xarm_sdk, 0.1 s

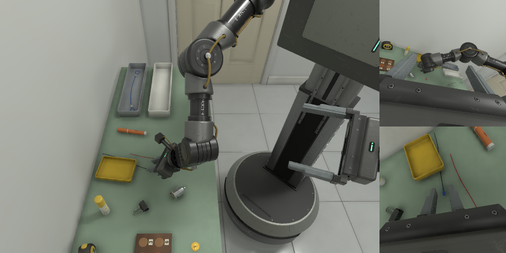R 606 -285 41, 28 -63 -72, -91 -41 0, 26. L 487 83 432, 33 -93 -15, -84 -36 39, 110. Camera 852 139 815, -46 -45 -76, -70 71 0
right.set_servo_cartesian([605.9, -285.3, 41.2, 179.7, -43.7, -65.5])
right.set_gripper_position(201)
left.set_servo_cartesian([486.8, 82.7, 431.8, 111.1, -65.2, 0.4])
left.set_gripper_position(850)

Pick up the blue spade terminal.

right.set_servo_cartesian([606.1, -285.2, 35.7, 180.5, -44.0, -66.0])
left.set_servo_cartesian([486.8, 82.8, 431.9, 111.1, -65.2, 0.3])
